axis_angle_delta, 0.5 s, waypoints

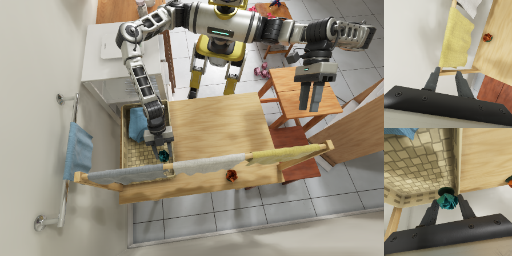R 660 -105 107, 54 26 -80, -44 90 0, 46. L 472 326 393, 80 17 -57, -53 -22 -82, 38. Base. Camera 829 60 885, -38 -10 -92, -26 97 0

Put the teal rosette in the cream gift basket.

right position: 4.3 -3.7 -2.0; rotation: -0.01 -0.07 -1.00 8.0; gripper: 4.5
left position: 0.0 0.0 0.0; rotation: -0.54 0.84 0.08 0.9
base: 0.0 0.0 0.0
